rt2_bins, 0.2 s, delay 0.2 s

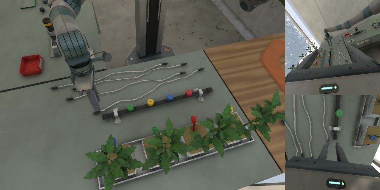R 711 -559 99, 21 -2 -98, 97 -15 21, 29. L 563 40 355, 6 -98 -19, -95 0 -31, 128. Camera 1051 -489 676, -47 17 -87, 33 94 1

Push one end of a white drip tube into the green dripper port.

0 127 126 119 113 145 144 203 128 128 128 128 128 128 0
